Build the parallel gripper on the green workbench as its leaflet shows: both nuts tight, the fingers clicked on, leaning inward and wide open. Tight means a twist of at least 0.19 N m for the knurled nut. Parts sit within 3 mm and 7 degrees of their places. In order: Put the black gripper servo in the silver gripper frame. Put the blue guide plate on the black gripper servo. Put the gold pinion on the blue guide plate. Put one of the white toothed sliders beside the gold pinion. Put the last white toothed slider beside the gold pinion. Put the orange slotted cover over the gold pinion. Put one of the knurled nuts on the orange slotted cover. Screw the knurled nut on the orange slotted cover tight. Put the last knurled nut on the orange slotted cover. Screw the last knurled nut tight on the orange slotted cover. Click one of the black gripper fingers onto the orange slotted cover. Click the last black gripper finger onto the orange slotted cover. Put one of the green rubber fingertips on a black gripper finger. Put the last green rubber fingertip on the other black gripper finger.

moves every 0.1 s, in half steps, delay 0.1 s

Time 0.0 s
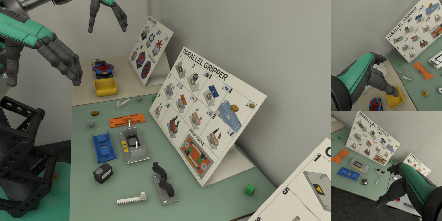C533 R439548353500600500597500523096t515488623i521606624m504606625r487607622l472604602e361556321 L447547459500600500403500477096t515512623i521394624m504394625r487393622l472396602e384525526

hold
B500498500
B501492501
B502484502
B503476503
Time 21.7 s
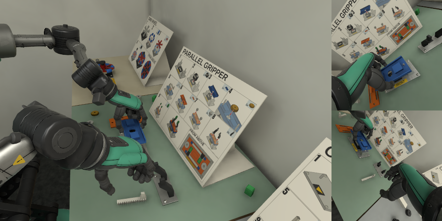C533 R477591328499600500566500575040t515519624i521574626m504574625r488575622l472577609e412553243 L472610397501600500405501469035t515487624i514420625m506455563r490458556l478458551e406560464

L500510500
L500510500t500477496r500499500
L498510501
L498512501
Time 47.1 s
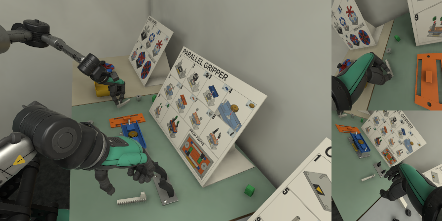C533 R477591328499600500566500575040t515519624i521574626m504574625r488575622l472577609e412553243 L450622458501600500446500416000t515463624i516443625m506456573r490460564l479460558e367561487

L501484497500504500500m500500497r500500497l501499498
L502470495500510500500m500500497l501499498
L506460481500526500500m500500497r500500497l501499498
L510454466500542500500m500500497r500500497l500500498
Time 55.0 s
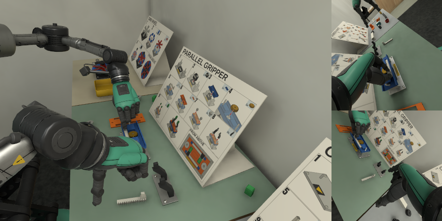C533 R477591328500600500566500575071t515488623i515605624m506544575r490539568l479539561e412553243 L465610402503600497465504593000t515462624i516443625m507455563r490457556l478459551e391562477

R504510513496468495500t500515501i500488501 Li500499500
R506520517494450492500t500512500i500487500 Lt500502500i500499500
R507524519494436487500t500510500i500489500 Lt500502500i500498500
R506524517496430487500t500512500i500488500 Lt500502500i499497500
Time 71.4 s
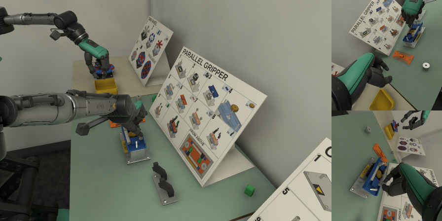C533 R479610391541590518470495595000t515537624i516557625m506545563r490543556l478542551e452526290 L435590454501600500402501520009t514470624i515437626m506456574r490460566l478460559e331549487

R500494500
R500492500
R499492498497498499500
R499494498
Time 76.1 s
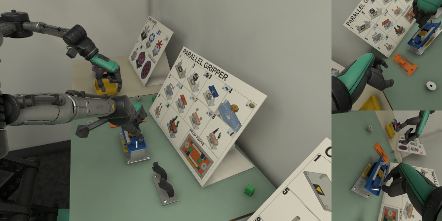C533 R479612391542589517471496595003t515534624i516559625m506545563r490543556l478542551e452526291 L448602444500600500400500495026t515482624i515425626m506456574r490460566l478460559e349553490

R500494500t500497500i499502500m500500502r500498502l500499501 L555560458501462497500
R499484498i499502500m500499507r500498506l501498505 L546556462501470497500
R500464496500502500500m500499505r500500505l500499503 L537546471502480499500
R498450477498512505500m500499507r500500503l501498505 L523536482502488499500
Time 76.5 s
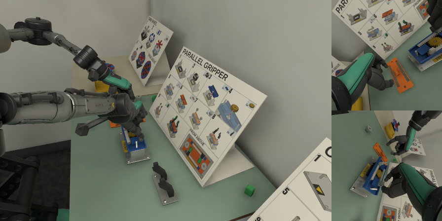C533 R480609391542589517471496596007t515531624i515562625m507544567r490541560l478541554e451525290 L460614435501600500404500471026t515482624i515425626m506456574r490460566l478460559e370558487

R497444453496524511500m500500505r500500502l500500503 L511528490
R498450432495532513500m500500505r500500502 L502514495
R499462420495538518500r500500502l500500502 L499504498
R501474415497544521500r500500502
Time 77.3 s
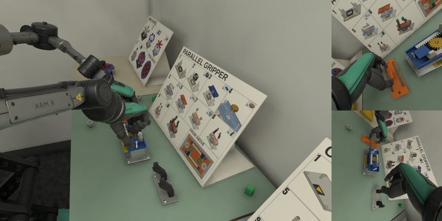C533 R479594360522598498525497597007t515531624i515563625m507544574r490541565l479540559e435520266 L462619433501600500406501467026t515482624i515425626m506456574r490460566l478460559e376562484

R502488412503546521500
R502490412507544519500
R500492413506538517500
R498494423504530513500
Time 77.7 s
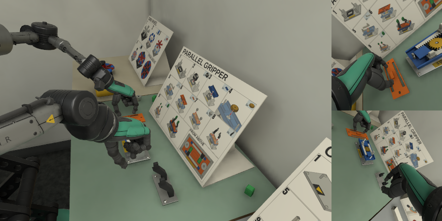C533 R478592342506600498555498584007t515531624i515563625m507544574r490540566l479539560e423532251 L462619433501600500406501467026t515482624i515425626m506456574r490460566l478460559e376562484

R498496436503522510500 L500500500
R498498454501512506500
R500498469499506503500
R500500482
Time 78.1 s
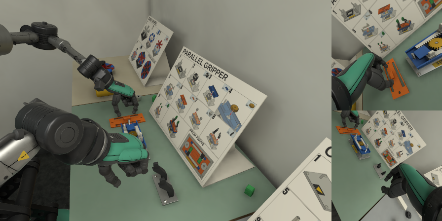C533 R477591330500600501566499575007t515531624i515563625m507544574r490540566l479539560e414555244 L462619433501600500406501467026t515482624i515425626m506456574r490460566l478460559e376562484

hold
hold
hold
L500502500
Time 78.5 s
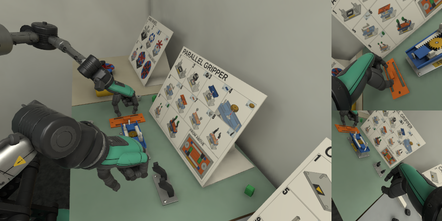C533 R477591328500600500566500575007t515531624i515563625m507544574r490540566l479539560e413559244 L462619433501600500406501467026t515482624i515425626m506456574r490460566l478460559e376562484

L499506503
L497508504498502501500
L499508503
L501508502
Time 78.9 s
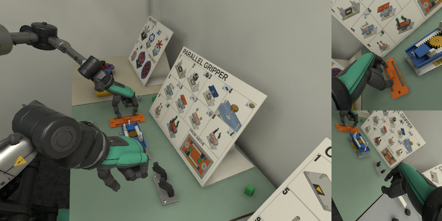C533 R477591328500600500566500575007t515531624i515563625m507544574r490540566l479539560e413558244 L462621434500600499405500468026t515482624i515425626m506456574r490460566l478460559e375562484

L500508500
L499508498
L499508498
L498508501
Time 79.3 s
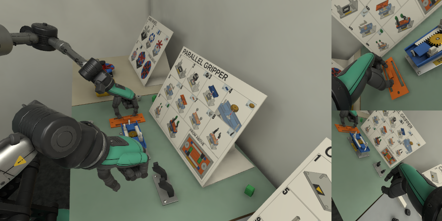C533 R478591328500600500566500575007t515531624i515563625m507544574r490540566l479539560e413558244 L462622434500600500405500468026t515482624i515425626m506456574r490460566l478460559e375563484

L498508501
L500508500
L500508500
L500506500
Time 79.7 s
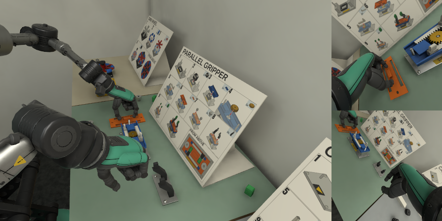C533 R477591328500600500566500575007t515531624i515563625m507544574r490540566l479539560e413558244 L462625434500600499405500468026t515482624i515425626m506456574r490460566l478460559e375564484

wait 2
Lt500498500i500502500
Lt500494500i500506500
hold
Lt500495500i500506500
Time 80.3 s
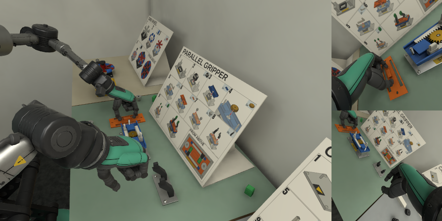C533 R477591328500600500566500575007t515531624i515563625m507544574r490540566l479539560e413558244 L462625434501600499405500468024t515480625i515426626m506456574r490460566l478460559e375564484

Lt500495500i500506500
Lt500496500i500506500
Lt500498500i500507500
Lt500501500i500505500
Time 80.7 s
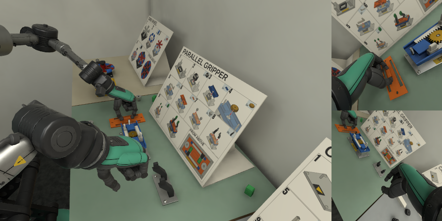C533 R477591328500600500566500575007t515531624i515563625m507544574r490540566l479539560e413558244 L462625434501600499405500468015t515474625i515433626m506456574r490460566l478460559e375564484

Lt501493498i501508498m500500499
Lt501484496i502514495m500500497r500500497l501500498
Lt502476493i503519493
L500488500500504500500m500500497r500500497l501500497
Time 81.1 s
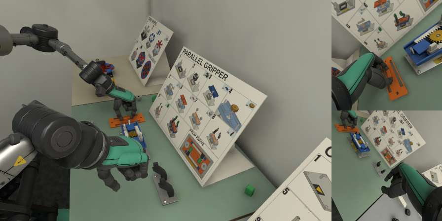C533 R477591328500600500566500575007t515531624i515563625m507544574r490540566l479539560e413558244 L462625434501600499405500468013t515474624i515436626m506456573r490460565l479460559e375564484

L502472499500508500500i503519493m500500497r500500497e495482504
L505454491500522500500m500500497l500500498e493474508
L505442482500540500500m500500497r500500497l500500498e490474507
L508442471500552500500e494476505
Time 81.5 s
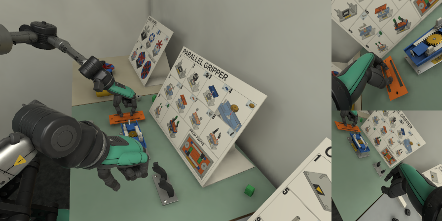C533 R478591328500600500566500575007t515531624i515563625m507544574r490540566l479539560e413558244 L462620433501600500403500476012t515473624i515436625m506456569r490460561l479460555e375561485

L514444464498560501500m500500497r500499497l500499498e500476504
Re500494500 L515454457498564501500e513482498
L516462455498566501500m500500497r500499498l500499498e522486494
L517468452497566499500
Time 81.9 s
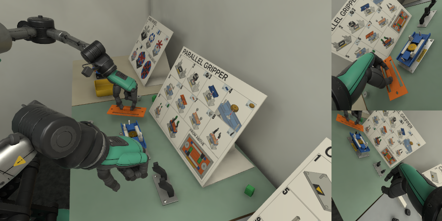C533 R477591328500600500566500575007t515531624i515563625m507544574r490540566l479539560e413558244 L464608425500600500402500519012t515473624i515436625m506456566r490459558l479459553e375556485

L517474449497566499500m500499497r500499499l500499498
L518476447500566500500
L517480443500566500500
L516486441497562499500r499499499
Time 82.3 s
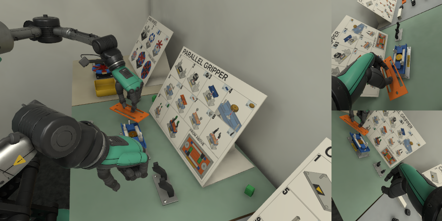C533 R477591328500600500566500575007t515531624i515563625m507544574r490540566l479539560e413558244 L468602415499600500423500564013t515473624i515436625m506455563r490458557l478458551e384555482

L518492440497558499500
L515500444500550500500
L511508450500538500500e548506461
L507516465499524498500e530504474
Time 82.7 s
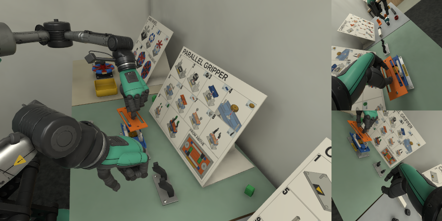C533 R478591328500600500566500575007t515531624i515563625m507544574r490540566l479539560e413558244 L472601402499600499457500591013t515473624i515436625m506455562r490458556l478458551e396558474

L503520483499512498500
L500516496
L500506500500500500500
hold
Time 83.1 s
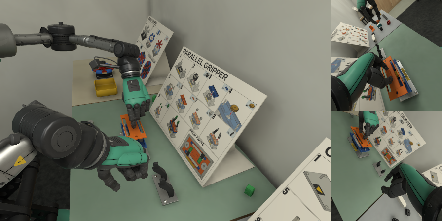C533 R478591328500600500566500575007t515531624i515563625m507544574r490540566l479539560e413558244 L473604397499600499469501595013t515473624i515436625m506455562r490458556l478458551e401559470

hold
hold
L497502499
L497506499
L497508499
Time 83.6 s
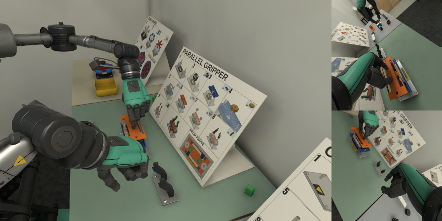C533 R478591328500600500566500575007t515531624i515563625m507544574r490540566l479539560e413558244 L473605397499600499468501595013t515473624i515436625m506455562r490458556l478458551e400560470

L498508496
hold
hold
hold
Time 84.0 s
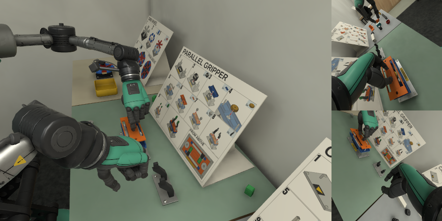C533 R478591328500600500566500575007t515531624i515563625m507544574r490540566l479539560e413558244 L472606396499600499468501595013t515473624i515436625m506455562r490458556l478458551e400560470

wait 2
L500500500
hold
L501504502
L501508502
L498510501
L497510499
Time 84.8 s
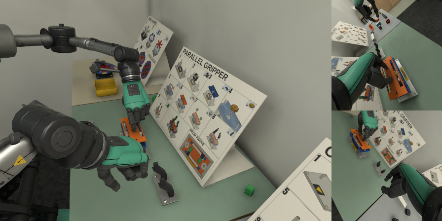C533 R478591328500600500566500575007t515531624i515563625m507544574r490540566l479539560e413558244 L473608397499600499468501595013t515473624i515436625m506455562r490458556l478458551e400561470

L500510500
L500508500502494499500
L500508500502486499500
L498510501500486500500
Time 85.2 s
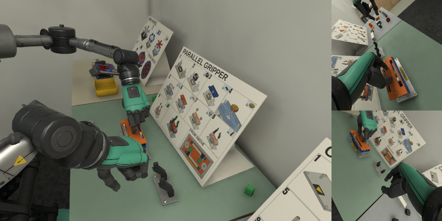C533 R478591328500600500566500575007t515531624i515563625m507544574r490540566l479539560e413558244 L473610396500600500465500594013t514473624i515436625m506455562r490458556l478458551e400562470

L500510500
L501510502
L501500502
hold
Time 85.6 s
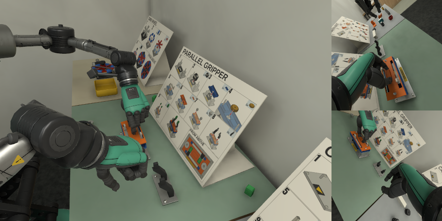C533 R477591328500600500566500575007t515531624i515563625m507544574r490540566l479539560e413558244 L472610396500600499461501592013t513473624i515436625m506455562r490458556l478458551e399562471

hold
hold
hold
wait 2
L502500499499494503500t505479494r500499500
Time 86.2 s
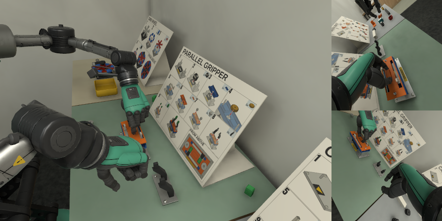C533 R477591328500600500566500575007t515531624i515563625m507544574r490540566l479539560e413558244 L472610396500600499461500592013t513473624i515436625m506455562r490458556l478458551e399562471

L503502501498490505500
L503502501498490505500
L503504501500492504500
L503508501
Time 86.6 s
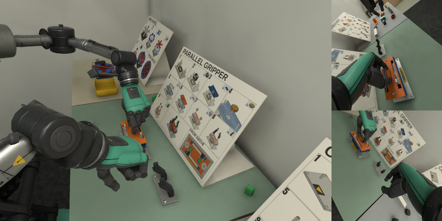C533 R477591328500600500566500575007t515531624i515563625m507544574r490540566l479539560e413558244 L472610396497600498456500590013t513473624i515437625m506455562r490457556l478458551e399562471

L501510502501498502500
L500500500500500500500
L502496499t507478493i503518494
hold
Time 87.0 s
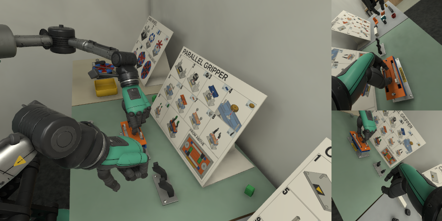C533 R478591328500600500566500575007t515531624i515563625m507544574r490540566l479539560e413558244 L473610396496600498455500590013t512474624i515437625m506455562r490457556l478458551e399562470

hold
hold
hold
hold
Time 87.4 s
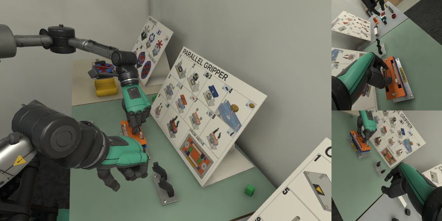C533 R477591328500600500566500575007t515531624i515563625m507544574r490540566l479539560e413558244 L473610396496600498455500590013t513473624i515436625m506455562r490457556l478458551e399562470

L500492500
L500484500
L500480500
L500482500
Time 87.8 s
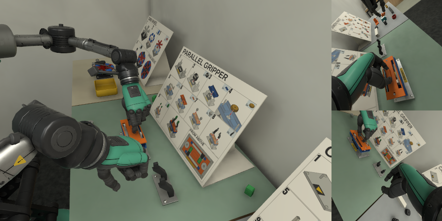C533 R478591328500600500566500575007t515531624i515563625m507544574r490540566l479539560e413558244 L473609396496600498456500590013t513473624i516436625m506455562r490457556l478458551e399561470

L500488500500500500500
L498496501500502500500
hold
hold
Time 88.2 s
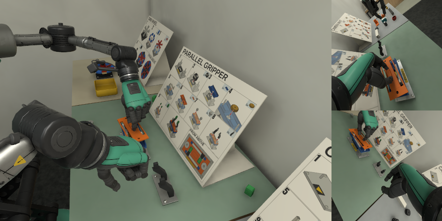C533 R478591328500600500566500575007t515531624i515563625m507544574r490540566l479539560e413558244 L473606396496600498456500590013t516473624i515436625m506455562r490457556l478458551e400560471

hold
hold
L500498500
hold
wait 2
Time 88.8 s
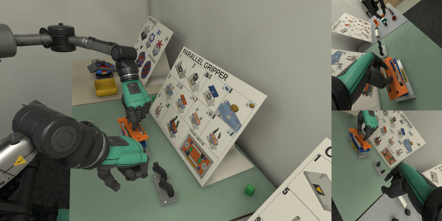C533 R478591328500600500566500575007t515531624i515563625m507544574r490540566l479539560e413558244 L473606396496600498456500590013t516473624i515436625m506455562r490457556l478458551e400560470

L500500500498506501500
L500500500498512501500
L500500500498514501500
L500498500498512501500
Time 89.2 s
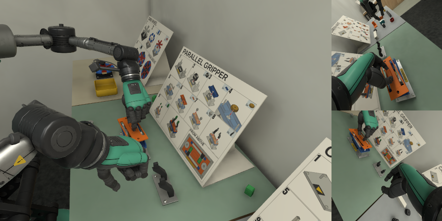C533 R478591328500600500566500575007t515531624i515563625m507544574r490540566l479539560e413558244 L473606396496600498462501592012t517473624i515436625m506455562r490457556l478458551e400561470

L500498500498512501500t500479493i503520493
L501500502498512501500
L501500502498508501500
hold
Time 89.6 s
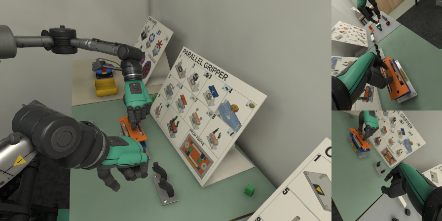C533 R477591328500600500566500575007t515531624i515563625m507544574r490540566l479539560e413558244 L473606397495600497470502595012t516473624i515436625m506455562r490457556l478458551e401562468

hold
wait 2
L497500499503504496500
L497500499503506492500
L497498499504504494500
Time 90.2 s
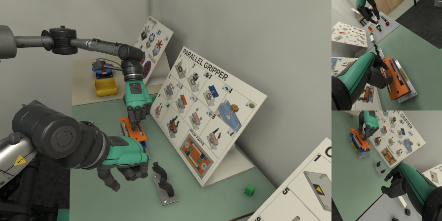C533 R478591328500600500566500575007t515531624i515563625m507544574r490540566l479539560e413558244 L473606397496600497472501596012t516473624i515436625m506455562r490457556l478458551e402562468

hold
L500498500500500500500
L500500500t500479494
hold
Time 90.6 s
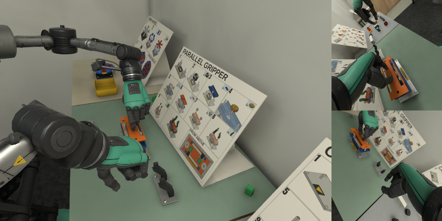C533 R477591328500600500566500575007t515531624i515563625m507544574r490540566l479539560e413558244 L473606397498600499473501596012t516473624i515436625m506455562r490457556l478458551e401562469

hold
hold
L500500500
L501502502
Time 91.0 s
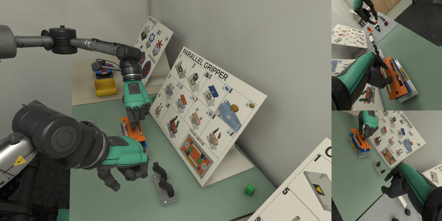C533 R478591328500600500566500575007t515531624i515563625m507544574r490540566l479539560e413558244 L473606396498600499473501596013t515473624i515436625m506455562r490457556l478458551e401562469

L500506500
L498510501
L498512501
L500500500
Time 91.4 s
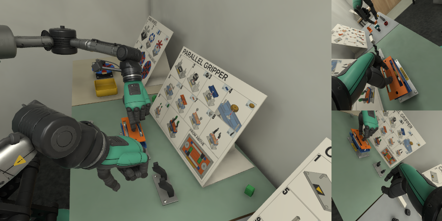C533 R477591328500600500566500575007t515531624i515563625m507544574r490540566l479539560e413558244 L473607397499600498473501596013t515473624i515436625m506455562r490457556l478458551e401562469

hold
hold
hold
hold
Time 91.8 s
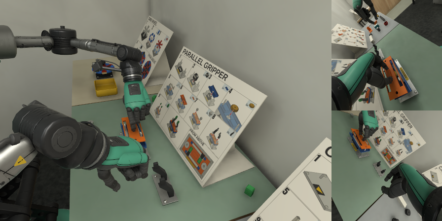C533 R478591328500600500566500575007t515531624i515563625m507544574r490540566l479539560e413558244 L473607397498600499473501596013t515473624i515436625m506455562r490457556l478458551e401562468

hold
L498498501499494498500
L498496501499488498500
L498496501499492498500
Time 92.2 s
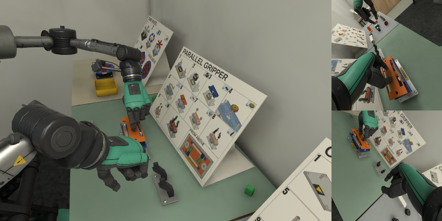C533 R478591328500600500566500575007t515531624i515563625m507544574r490540566l479539560e413558244 L473607397499600498472501596013t514473624i515436625m506455562r490457556l478458551e401562469

L499496498
hold
hold
hold
hold
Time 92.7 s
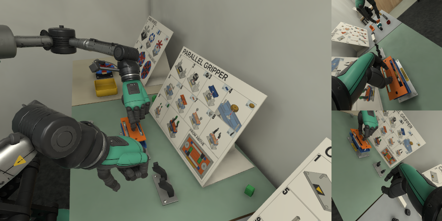C533 R478591328500600500566500575007t515531624i515563625m507544574r490540566l479539560e413558244 L473606397500600498468502595013t514473624i515436625m506455562r490457556l478458551e400562470

L500498500501498502500
L502502499502498504500
L502506499
L500510500
L498510501
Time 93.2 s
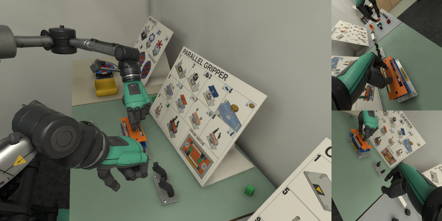C533 R478591328500600500566500575007t515531624i515563625m507544574r490540566l479539560e413558244 L473607396498600499467501595013t514473624i515436625m506455562r490457556l478458551e401562469

L498510501
L500510500500494500500
L500510500500486500500
L500508500500486500500
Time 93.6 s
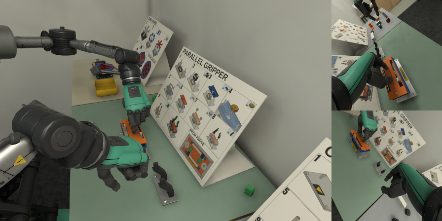C533 R477591328500600500566500575007t515531624i515563625m507544574r490540566l479539560e413558244 L473609397498600499466501594013t514473624i515436625m506455562r490457556l478458551e400563469

L501510502
L501510502502498499500
L503500501500500500500
L502496499
